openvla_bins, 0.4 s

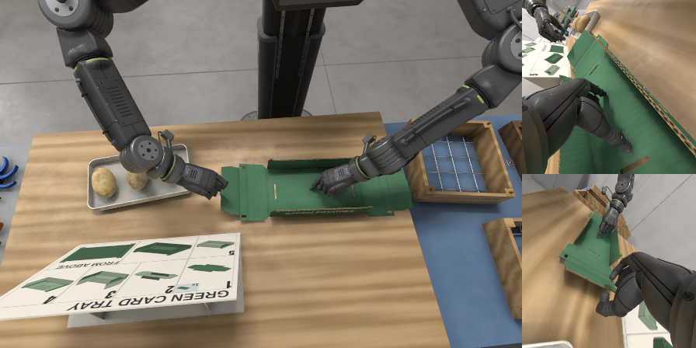R -125 33 704, 15 40 90, 97 14 -22, 15, tips 14 20 91, 14 59 91, 5 36 62, -8 34 56, -18 33 50. L 197 36 779, 5 47 88, 100 -9 -1, 62, tips 13 11 103, 13 -91 103, 5 -36 63, -8 -34 56, -18 -33 50. Base. Camera 745, 2 -37 -93

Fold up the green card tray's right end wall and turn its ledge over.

145 137 151 122 151 119 48 128 128 128 128 128 128 128 128 128 128 128 128 128 128 128 128 128 128 128 128 128 196 128 128 128 128 128 128 128 128 128 128 128 128 128 128 128 128 128 128
